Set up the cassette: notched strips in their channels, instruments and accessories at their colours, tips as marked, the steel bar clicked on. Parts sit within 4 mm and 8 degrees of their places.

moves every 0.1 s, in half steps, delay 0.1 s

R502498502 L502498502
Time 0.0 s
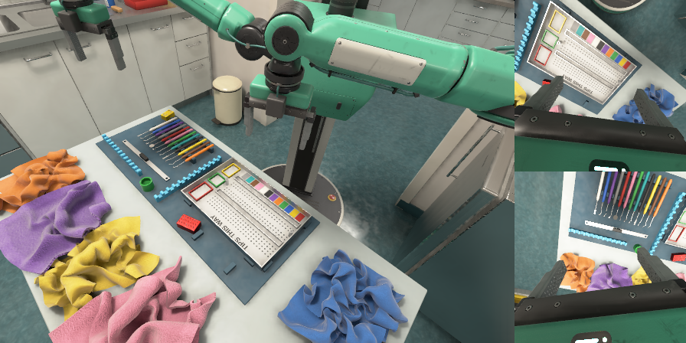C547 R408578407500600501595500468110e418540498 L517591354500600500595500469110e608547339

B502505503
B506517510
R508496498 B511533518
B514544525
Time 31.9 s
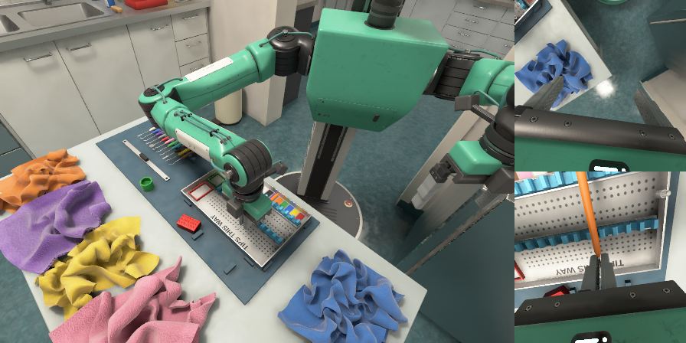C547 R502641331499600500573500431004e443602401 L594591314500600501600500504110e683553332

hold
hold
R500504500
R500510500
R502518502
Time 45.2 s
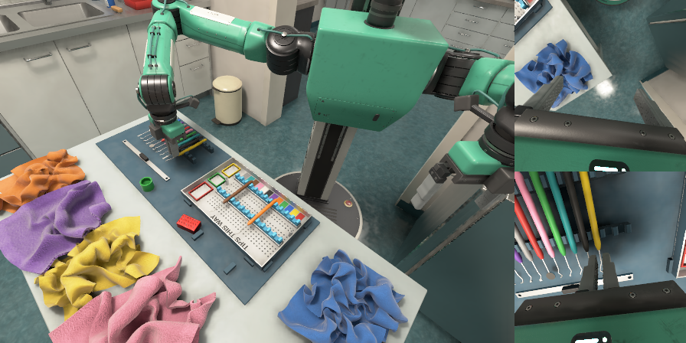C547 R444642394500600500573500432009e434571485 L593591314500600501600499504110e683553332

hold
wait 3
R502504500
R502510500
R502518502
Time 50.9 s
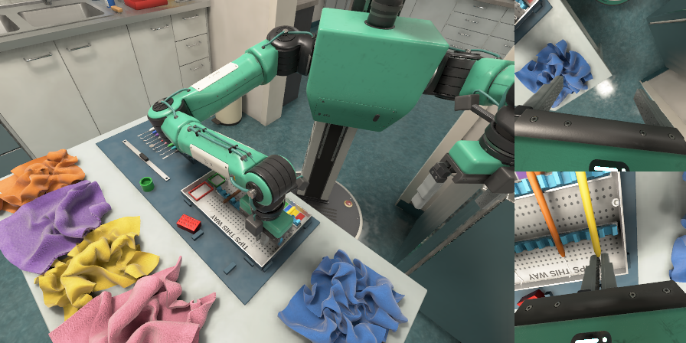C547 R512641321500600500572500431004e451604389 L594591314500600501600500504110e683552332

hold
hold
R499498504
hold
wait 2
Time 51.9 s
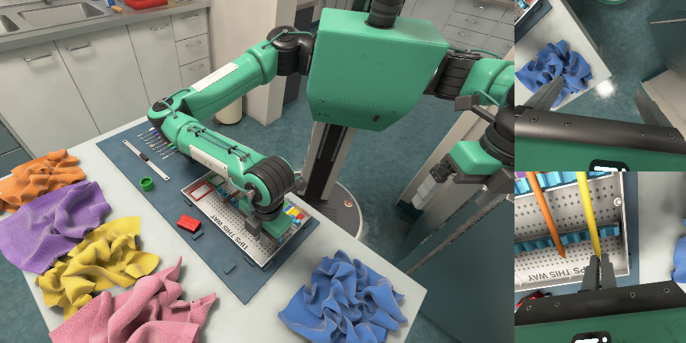C547 R512643322500600500572500431004e451605390 L594591314500600501600500504110e683552332

R500522502
R500514502
hold
R502500502500498500505
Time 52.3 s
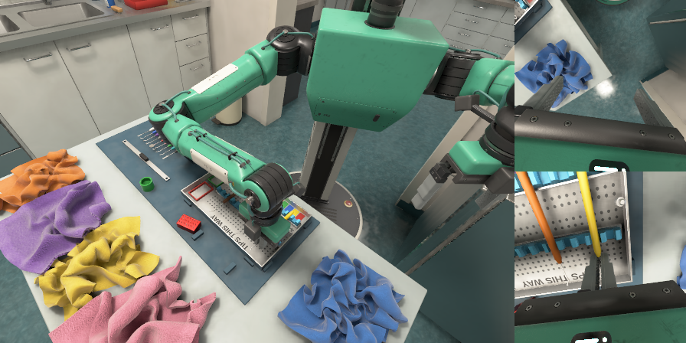C547 R512647322500600500572500431004e451607390 L594591314500600501600500504110e683552332

hold
R500498502500500500500
hold
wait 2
R502478502
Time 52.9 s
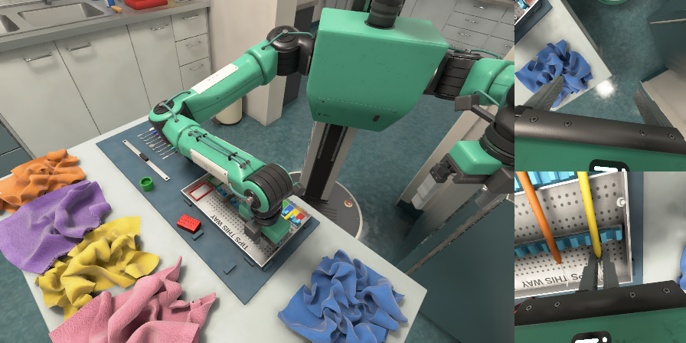C547 R512647322500600500573500431009e451607390 L594591314500600501600500504110e683552332

R497460507
R479454527
R455464550
R436478568
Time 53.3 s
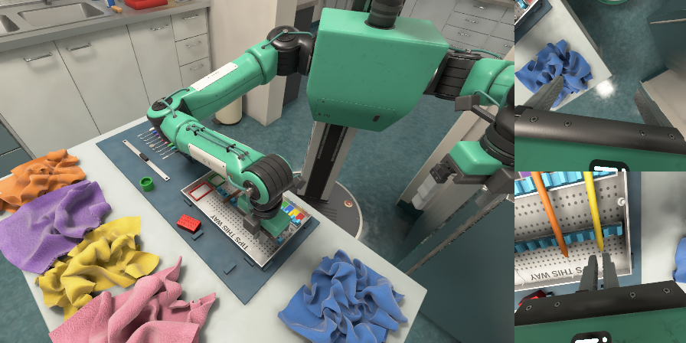C547 R510641324500600500573500431009e449604392 L594591314500600501600500504110e683552332

R428492579
R426498582e447480594
R428498579
R428498579
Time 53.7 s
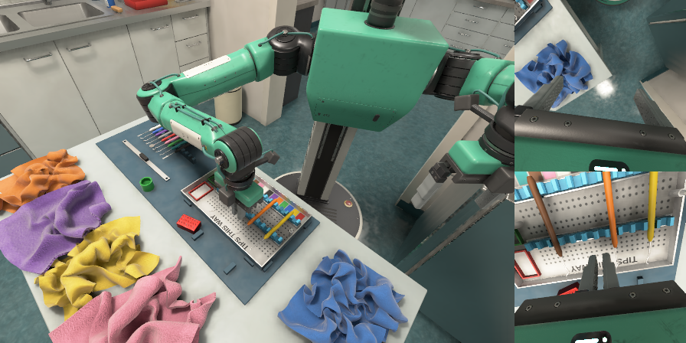C547 R496638339500600500573500431009e438601410 L594591314500600501600500504110e683552332

R428500581
R426498582
R426498582
R426498580
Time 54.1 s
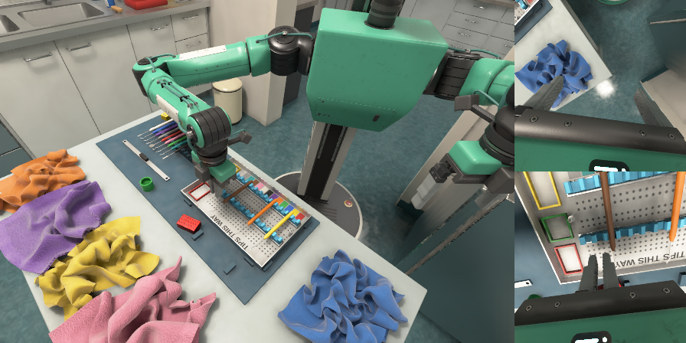C547 R480639356500600500573500431009e430595433 L594591314500600501600500504110e683553332

R428498579
R428498579
R428498579
R428498581
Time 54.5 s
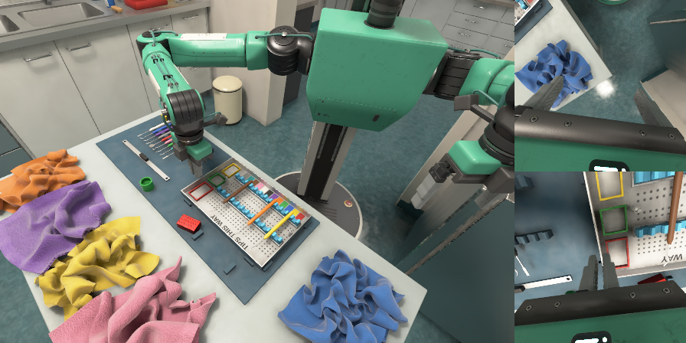C547 R464638372500600500573500431009e428586458 L593591314500600501600500504110e683553332

R428496581
R430500579
R433504572e529454576
R452512554e522472549
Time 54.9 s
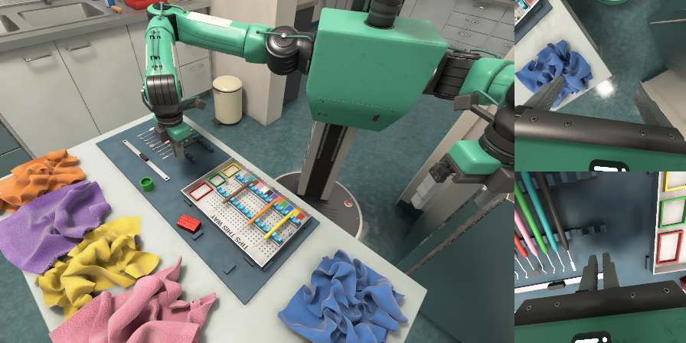C547 R448639389500600500573500431009e432572480 L594591314500600501600500504110e683553332

R470518534e512490528
R487512515e504496507
R499504504
hold
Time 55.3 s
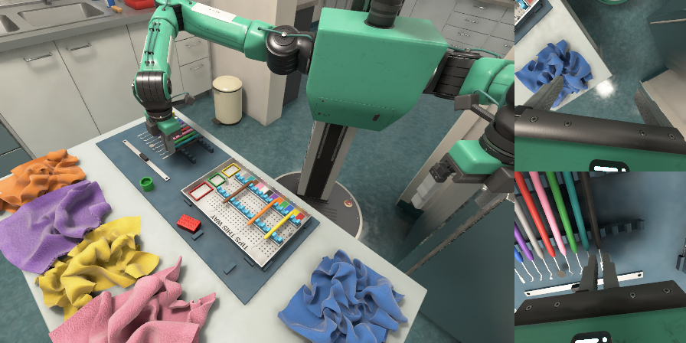C547 R440642397500600500573500431009e436568488 L593591314500600501600500504110e683553332

hold
hold
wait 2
R504496499
hold
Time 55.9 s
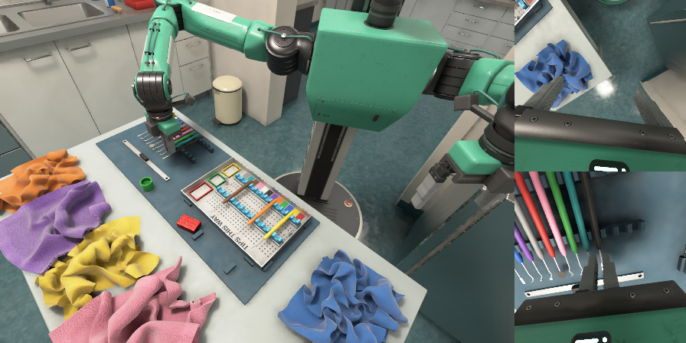C547 R441642397500600500573500431009e436568488 L593591314500600501600500504110e683553332

hold
hold
R502504502
R502512502500498500500
R502520502
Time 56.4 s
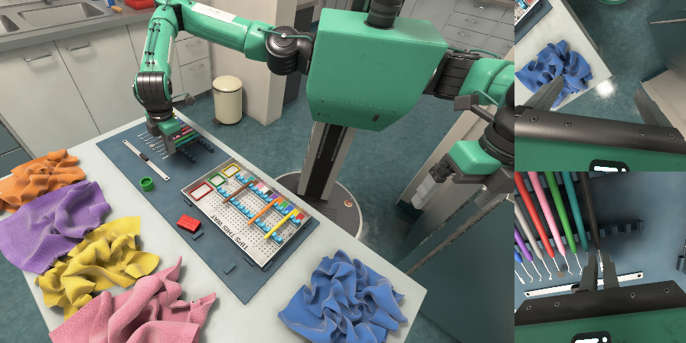C547 R441642397500600500573500431009e436568488 L593591314500600501600500504110e683553332

R502522502
R502520502
R502514502
hold
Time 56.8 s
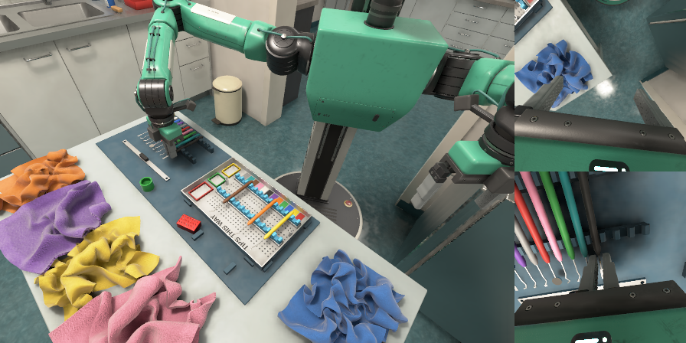C547 R441647397500600500573500432009e435568487 L593591314500600501600500504110e683553332

hold
R502496502500500500497
hold
hold
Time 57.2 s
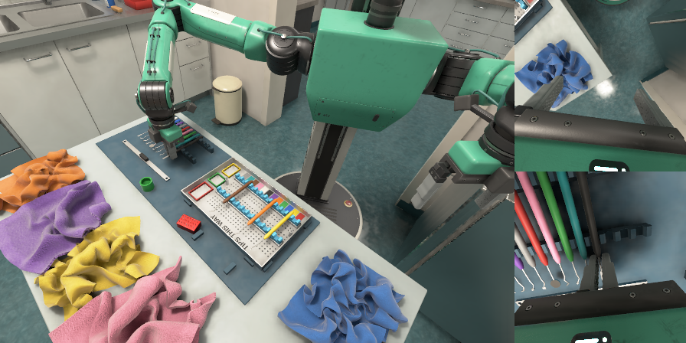C547 R441648397500600500573500432005e435568487 L593591314500600501600500504110e683553332

hold
R502498502500500500497
hold
hold
R502494502500500500506
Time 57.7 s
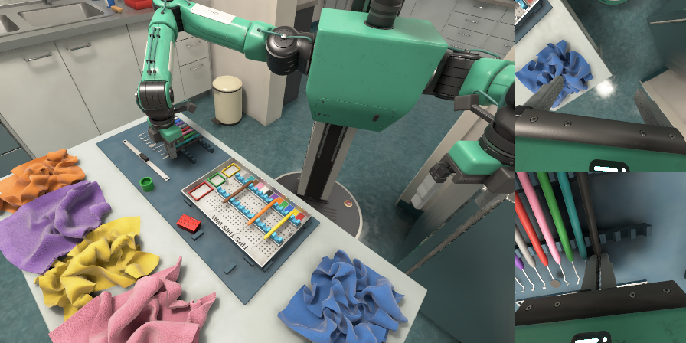C547 R441648397500600500573500432004e435568487 L593591314500600501600500504110e683553332

R502490502
R502482502
R502476500
R502470502
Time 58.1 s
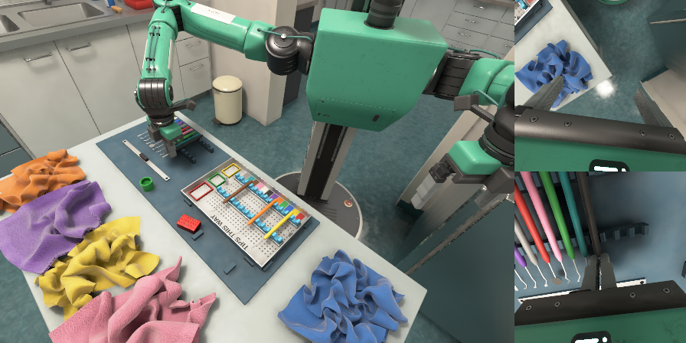C547 R441645397500600500573500432004e435568487 L593591314500600501600499504110e683553332

R500466502
R502468502
R502474502
R502484502
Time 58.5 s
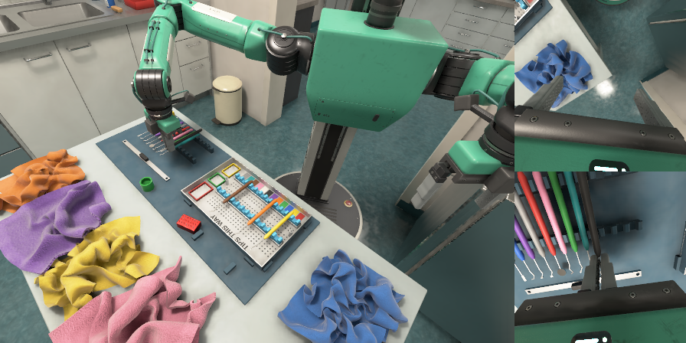C547 R441639397500600500573500432004e436568488 L594591314500600501600500504110e683553332

hold
hold
R516498487
R532496467
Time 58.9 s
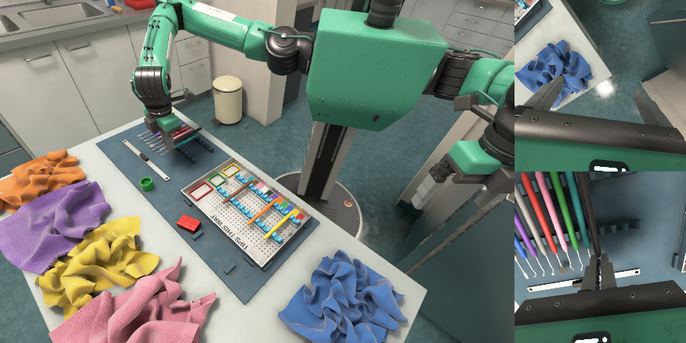C547 R441638397500600500573500432004e436568489 L593591314500600501600500504110e683553332

R552498445
R567498428
R576498420
R578498419
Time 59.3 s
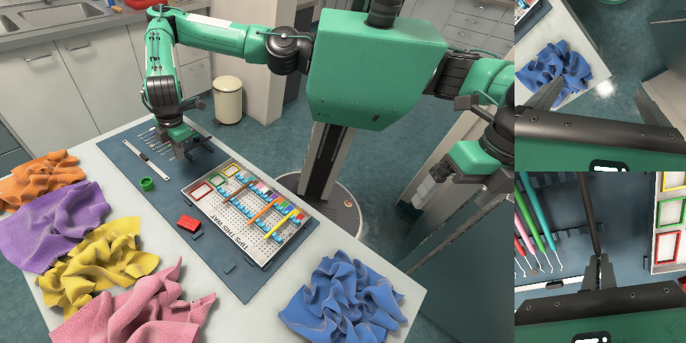C547 R453638384500600501573500432004e431575477 L593591314501600501600499504110e683553332

R578498419
R578496417e493560379
R578496417498502500500e504550373
R578498417e512544373
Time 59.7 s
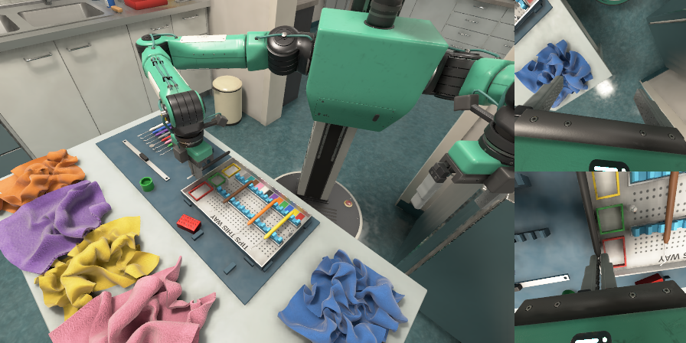C547 R469638366500600500573500432004e428589453 L593591314501600501600499504110e683553332

R578498419
R578498417
R578500419
R573502425
